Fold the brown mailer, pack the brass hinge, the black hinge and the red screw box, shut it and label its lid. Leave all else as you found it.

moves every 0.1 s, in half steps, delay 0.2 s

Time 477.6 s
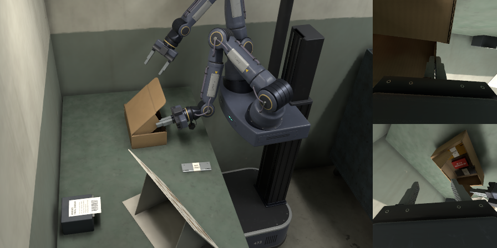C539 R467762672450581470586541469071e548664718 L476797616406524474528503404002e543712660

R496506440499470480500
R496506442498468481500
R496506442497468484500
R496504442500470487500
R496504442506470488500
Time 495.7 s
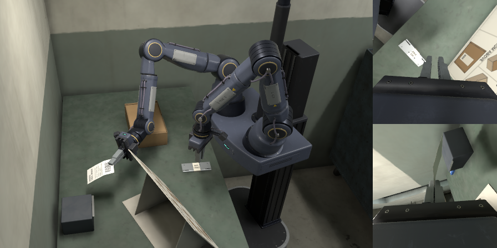C539 R438787545453513413520598504000e471715643 L522788553500600500449500414013e567666543

R532500585
R531500583500498500500
R532500580
R532498585498498501500
R531498583498498501500 L497500504500502500500
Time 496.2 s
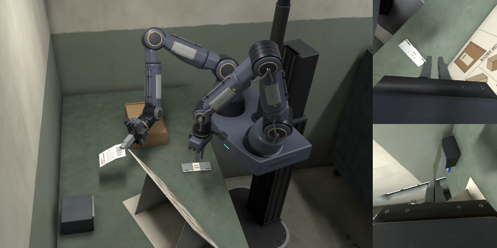C539 R446787568454514412520598504000e472710659 L522788553500600500449500414013e567666543

R531500583 L475500527504510505500
R531500583500498500500 L452502552511520508500
R531498583 L441502562512526507500
R531498583500498500500 L438502565513526509500
R531500583 L440502564511526510500
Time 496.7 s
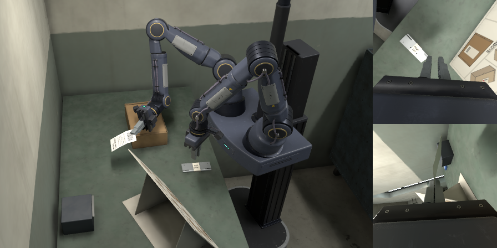C539 R455787591455513412520598504000e476706673 L515788561497600505440502420013e561668543

R532500585500498500500 L440502564511526510500
R531498583 L439502563513526509500
R531498583498498501500 L439502563513526509500
R533500582 L439502563513526509500
R532500580500498500500 L441500562511524510500
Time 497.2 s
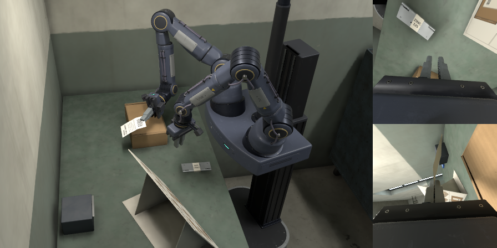C539 R463787614456514411520598505000e483703687 L497789578492598517422504438013e548675543

R531498583 L439500563512524512500
R531498583 L441502562514526511500
R532500580 L441502562513526509500
R529500575 L441502562513524509500
R518498547 L441502562511524510500
